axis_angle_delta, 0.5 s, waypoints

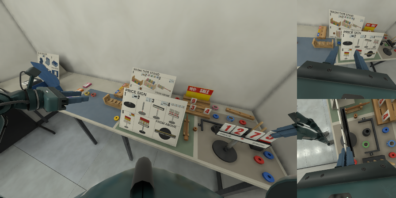R 317 -553 1056, 19 45 -87, 92 -39 1, 3. L 457 270 1178, 69 -54 -48, -62 -79 0, 50. Base. Camera 114 -3 1445, 76 -3 -65, -4 -100 0

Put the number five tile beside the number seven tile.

right position: -0.1 0.0 -1.8; gripper: 0.0
left rotation: 0.79 0.12 -0.60 0.1
base: 0.0 0.0 0.0
